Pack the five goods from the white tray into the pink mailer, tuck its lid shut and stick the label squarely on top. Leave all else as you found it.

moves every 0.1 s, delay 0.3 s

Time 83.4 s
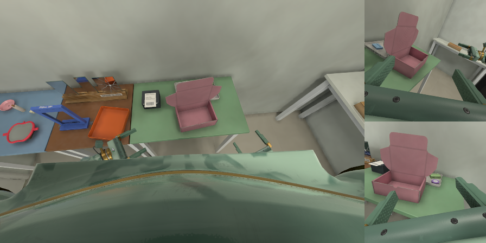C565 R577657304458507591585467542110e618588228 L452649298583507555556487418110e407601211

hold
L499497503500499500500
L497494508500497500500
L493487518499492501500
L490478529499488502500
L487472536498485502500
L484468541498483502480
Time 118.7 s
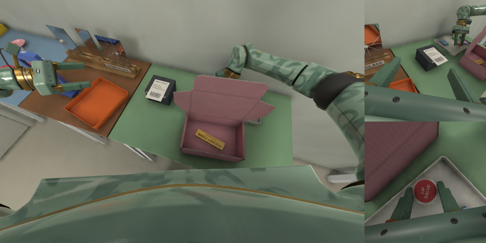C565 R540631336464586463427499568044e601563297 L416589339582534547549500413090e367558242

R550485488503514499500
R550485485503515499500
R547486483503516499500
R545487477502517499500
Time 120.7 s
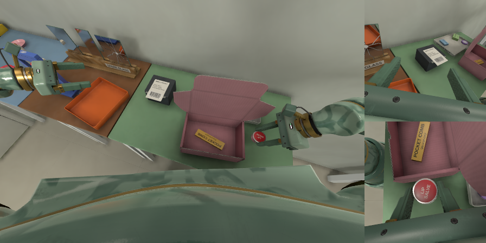C565 R563617290451587508514499599044e639538245 L416589339582534547549500413090e367558242

R449505514500501502500
R452504513e472538539
R458503511500501501500e472529534
R469503508
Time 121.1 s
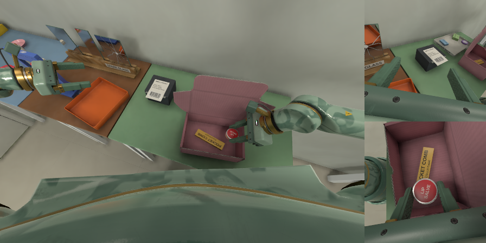C565 R541619295449586509516500599044e631558262 L416589339582534547549500413090e367558242

R481502504
R492500501
R498499500500500501500
hold
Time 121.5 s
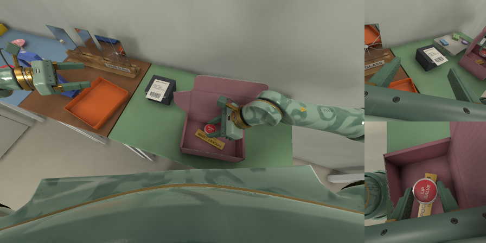C565 R525621299448585509517500599044e622568273 L416589339582534547549500413090e367558242

hold
R500500500
hold
R500502499
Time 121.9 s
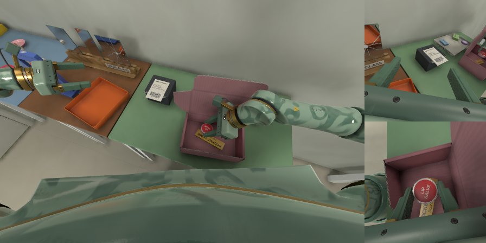C565 R523621300448585509517500599044e621568273 L416589339582534547549500413090e367558242

R501507499
R503515499
R504525499
R505530498
R504530499
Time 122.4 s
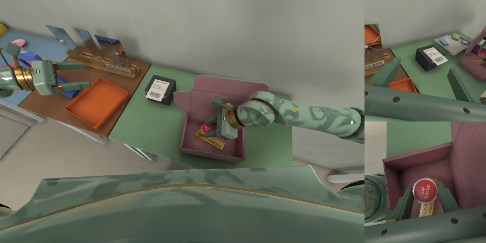C565 R523623299448585509517500599044e621570272 L416589339582534547549500413090e367558242

R503524499
R502516499
R501508499500500500514
hold
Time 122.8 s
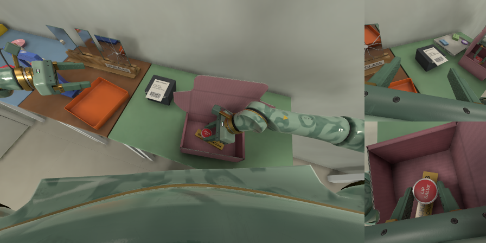C565 R525636299447585509517500599044e621574269 L416589339582534547549500413090e367558242

hold
hold
hold
hold
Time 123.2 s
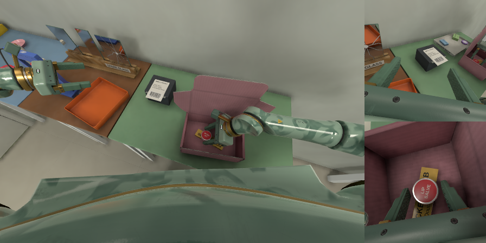C565 R525639299447585509517500599058e620574269 L416589339582534547549500413090e367558242

R500493500
R500485500
R502474499
R506467498
R514466496
R521471494500501500500
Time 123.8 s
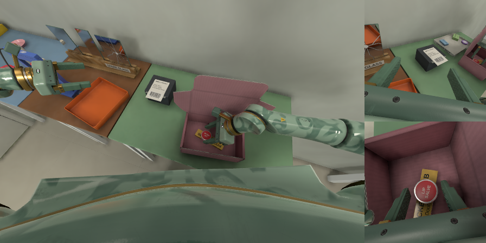C565 R526633299447585509517500599058e622572269 L416589339582534547549500413090e367558242

R530479493
R538485491
R545489489499501501500
R550491487499501501509
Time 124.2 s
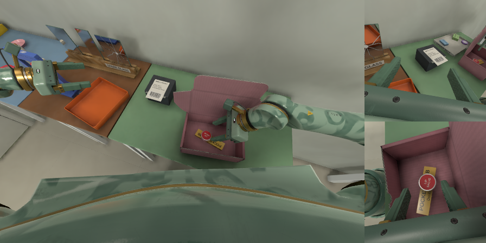C565 R535620297448585510518500598058e630561264 L416589339582534547549500413090e367558242

R552492489500501501500
R553493491500501501500
R554493495500501501500
R553493498500501502500
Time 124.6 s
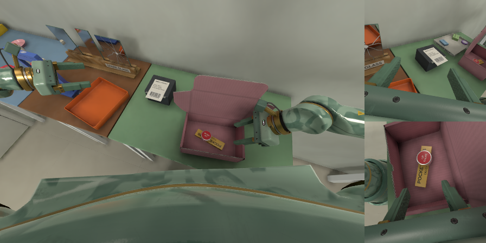C565 R555616292447584510520501598067e639541247 L416589339582534547549500413090e367558242

R550494505501501502500e498478479
R546496511501501502500e499491485
R538498518502500502500
R529500524502500502500
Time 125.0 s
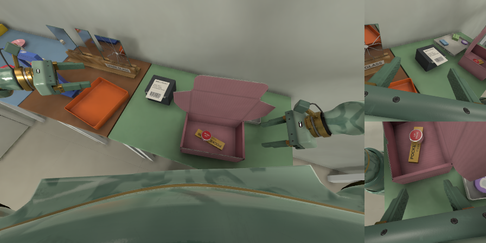C565 R578614292446583512522500598067e639525235 L416589339582534547549500413090e367558242

R522503533503500502500
R516505541503499503500
R509510545502499503500
R504515547501498503500
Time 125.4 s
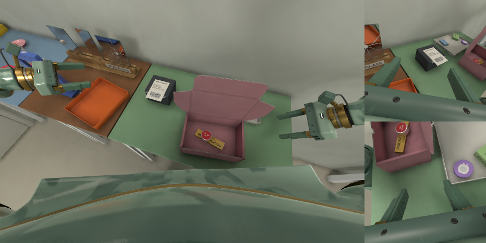C565 R592614302443581515522498598067e640528237 L416590339582534547549500413090e367558242

R498519543500498503500
R492521537499498503500
R491517525499498502500
R492511514499499501500
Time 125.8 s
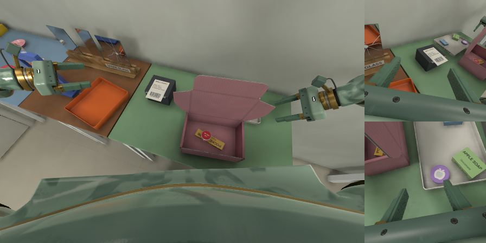C565 R594620321438578514519498598067e638542251 L416590339582534547549500413090e367558242

R496506505
R499502501
hold
hold
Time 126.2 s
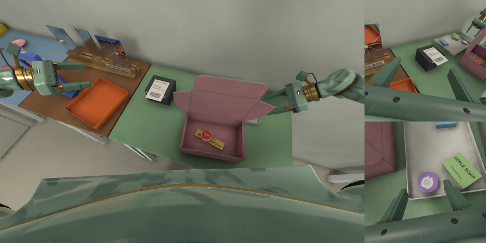C565 R591625329436576511517500598067e635550259 L416589339582534547549500413090e367558242

R496504500
R492510502
R487518503
R484524504
R485526504
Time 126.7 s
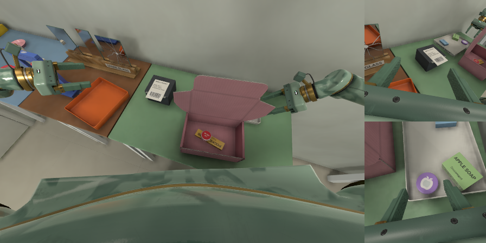C565 R590627330436576511518500598067e634551260 L416590339582534547549500413090e367558242

R489524503500500500497
R494519501500500499496
R496513500500500499497
R498507500500500500500
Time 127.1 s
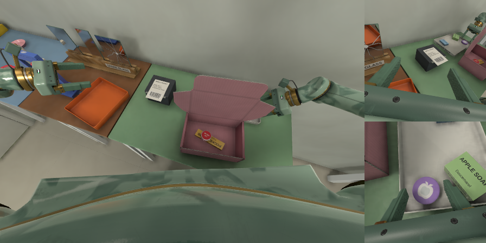C565 R584638331436576511517500598064e631558264 L416590339582534547549500413090e367558242

R500502500500500500497
hold
R500500500500500500497
hold
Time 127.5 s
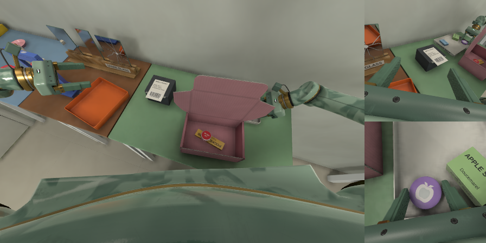C565 R583642331437577511517501599059e629561265 L416590339582534547549500413090e367558242

hold
R501494499
R502486499
R505475497
R507466493500499500500
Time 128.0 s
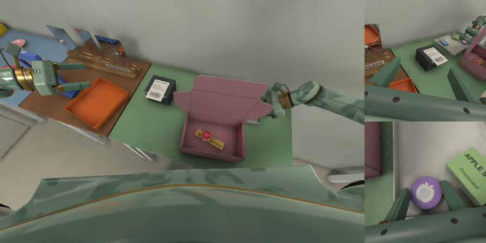C565 R583641331437577511517501599058e630560265 L416590339582534547549500413090e367558242

R511461487500498500500
R514462480500497500500
R512466474
R508471469498498500500
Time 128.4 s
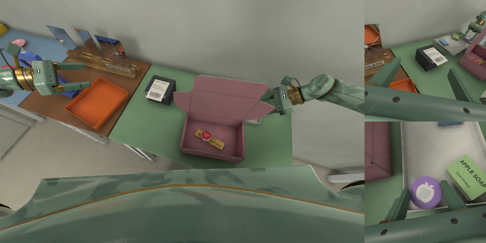C565 R586628328437577510516500599058e634552260 L416590339582534547549500413090e367558242

R503478464497499499500
R499485461497500499500
R493492458496502499500
R488498458496502499500
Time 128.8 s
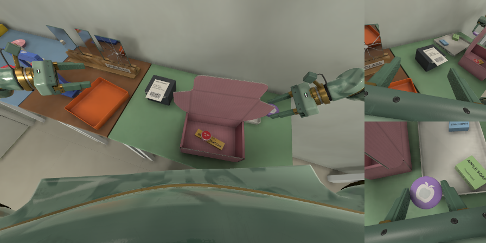C565 R590616316438578507514502599058e639540248 L416590339582534547549500413090e367558242

R482501463496502499500
R477503470497502500500e500492489
R468505476e500500496
R460506482500501500500e500507504
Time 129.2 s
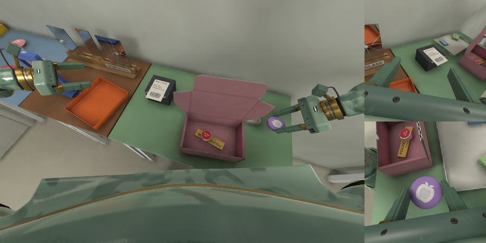C565 R585614299439579506517506598058e640530239 L416590339582534547549500413090e367558242

R454507488501501500500
R451507494502500501500
R449507499503499501500
R450507503503500501500
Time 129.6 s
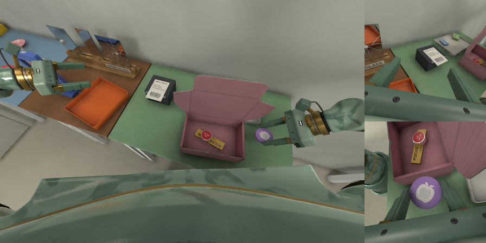C565 R569617291439579507519506598058e640532240 L416589339582534547549500413090e367558242

R453506505503500502500
R460505506503500501500
R471503505503500501500
R482502503
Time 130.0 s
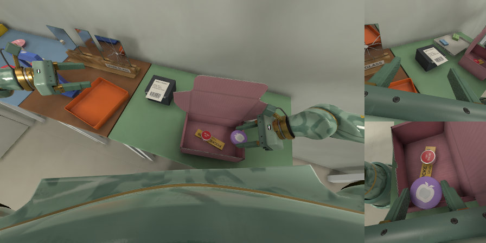C565 R547619291437577509518503598058e638546251 L416590339582534547549500413090e367558242

R492501501
hold
hold
hold
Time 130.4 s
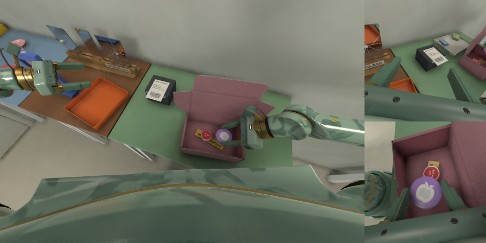C565 R538621293437577511518500598058e635554257 L416589339582534547549500413090e367558242

hold
hold
R501500499
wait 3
R500504500500499497500
R501510500499499494500
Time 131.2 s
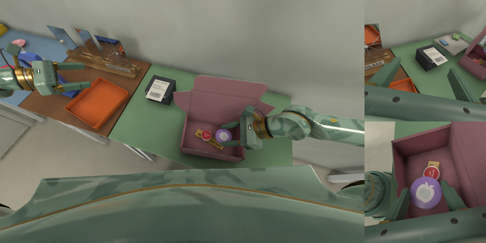C565 R538621292437577511518500598058e635554256 L416590339582534547549500413090e367558242

R501517499498500491500
R501523499498500487500
R501526499498500485500
R502525500498500486500
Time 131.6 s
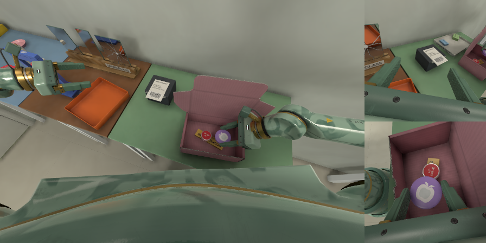C565 R539625292443581509517501599058e633557259 L416590339582534547549500413090e367558242

R501521499498500491500e490512513
R501516499499500496500
R500512500
R500510499500500499510
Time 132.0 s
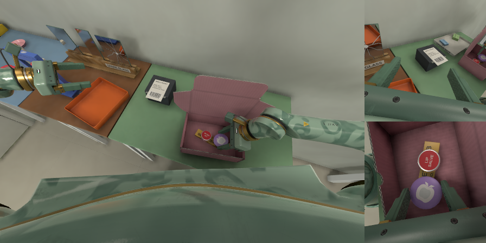C565 R539636292459591507517501599058e628565265 L416590339582534547549500413090e367558242

hold
R500501500
hold
hold
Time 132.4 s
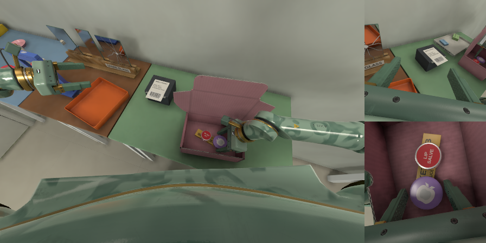C565 R539640292460592506517501599068e626567266 L416590339582534547549500413090e367558242

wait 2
R500493500
R500484500
R502473499
R507466498500500501500
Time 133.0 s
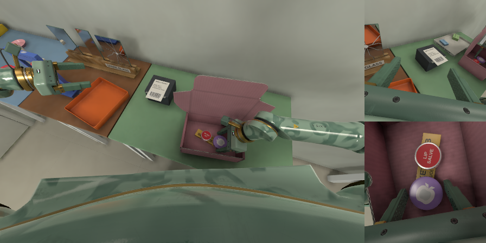C565 R539639292460592506517500599068e627566266 L416590339582534547549500413090e367558242

R514467498
R521472498500501501500
R531480496
R540486495499500502504
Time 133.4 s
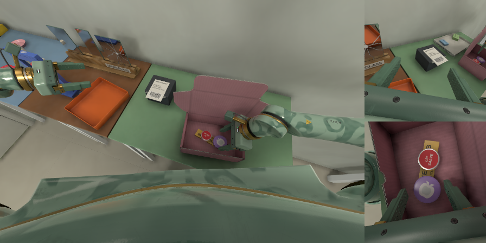C565 R541627292459591507517500599068e631558263 L416590339582534547549500413090e367558242

R548490495499501503500
R552493497
R554495500500502502500
R554496504500502502500
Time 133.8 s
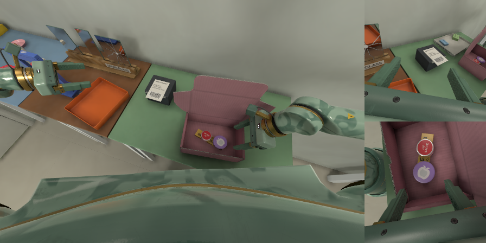C565 R556619290458590507518501598072e638542249 L416590339582534547549500413090e367558242

R552497510500503502500
R547499517500504502500e500493487
R538500524500504501500e500504499
R528502529501504500500
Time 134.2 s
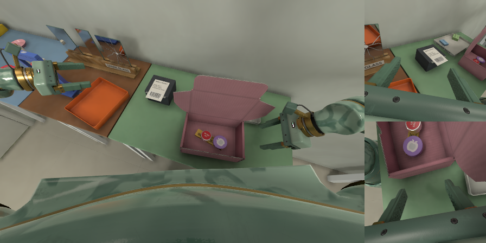C565 R579617291456589508521502598072e640528237 L416590339582534547549500413090e367558242

R518504536501505499500
R509505543501506499500
R498506547501506499500
R488506549501506499500
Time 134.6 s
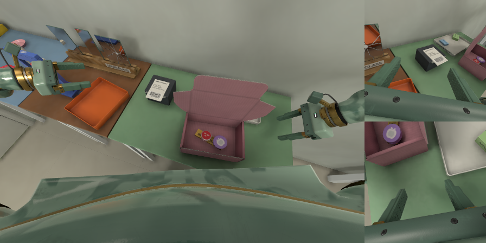C565 R594618302455589512528501596072e640531239 L416589339582534547549500413090e367558242

R478506548501505500500
R469506547502504501500
R463506543502503501500
R459505539501503501500
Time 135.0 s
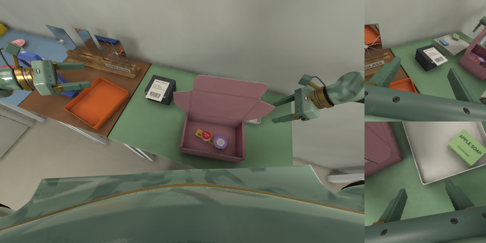C565 R592620322457589516536501593072e637543253 L416589339582534547549500413090e367558242

R456504536501502501500e479519538
R453504534502502502500
R452504532502501502500
R451504531501501502500
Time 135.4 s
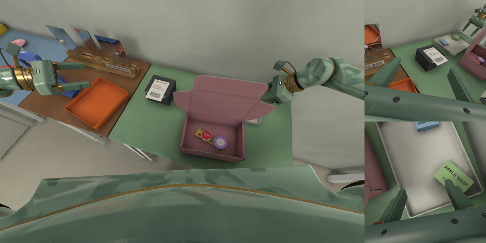C565 R576623341456588519540500592072e630554270 L416589339582534547549500413090e367558242

R454503528501501502500
R459502525501500502500
R470502518501500502500
R481501511
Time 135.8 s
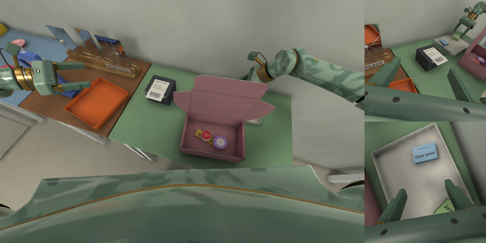C565 R556625354453586520541501591072e617561284 L416589339582534547549500413090e367558242

R491500505
hold
hold
R498504501
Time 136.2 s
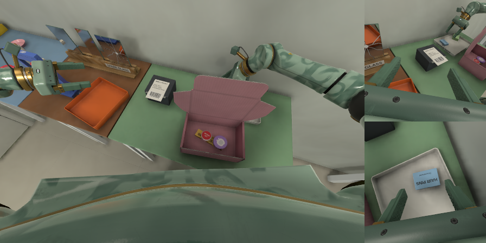C565 R545625361451585521541501591072e610563290 L416589339582534547549500413090e367558242

R495510502
R492518504
R490524505
R491526505
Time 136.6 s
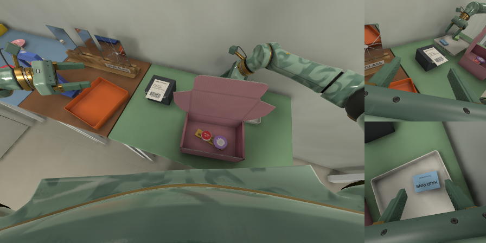C565 R544627362451585521541500591072e609564291 L416589339582534547549500413090e367558242

R493524503500500500497
R496518502501500500496
R498512501501500500497
R500511500
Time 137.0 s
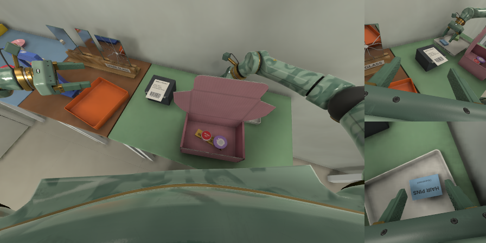C565 R540637364451585521541501591072e602570293 L416589339582534547549500413090e367558242

R500511500500500498497
hold
R500511500501500498497
hold
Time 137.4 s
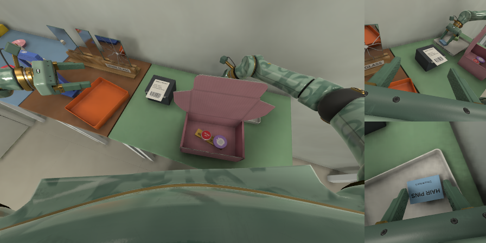C564 R539639365450584521541502591064e601571294 L416589339582534547549500413090e367558243

hold
R501505500
R503498499
R507488496
R511478492502500499497
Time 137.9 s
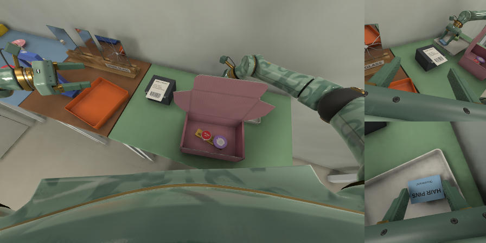C564 R539639365450584520541502591063e601570294 L416589339582534547549500413090e367558242

R518478487501499500500
R525483482500498500497
R534487475500498500500
R540489470500498500497
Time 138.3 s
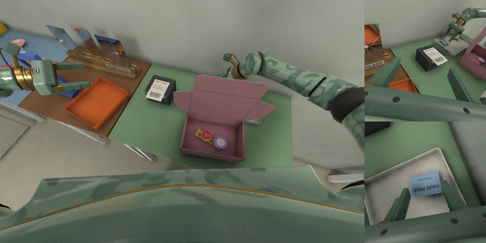C565 R544632361451585521540500592058e608566290 L416589339582534547549500413090e367558242

R543489467500498500500
R543489466500497500497
R542489466499497500500
R541489465499497500497
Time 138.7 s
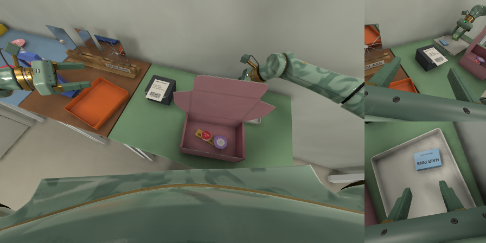C565 R560627349451585520538500593053e623560278 L416589339582534547549500413090e367558242

R540489462
R539488460500497501497
R536487458500497501500
R532487456499497500497
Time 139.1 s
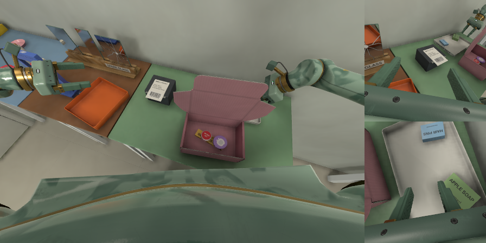C565 R578622334451585518535500594047e634551262 L416589339582534547549500413090e367558242

R525487453499497500500
R518488452500497500497
R509490455500497500500
R499492461499497501497
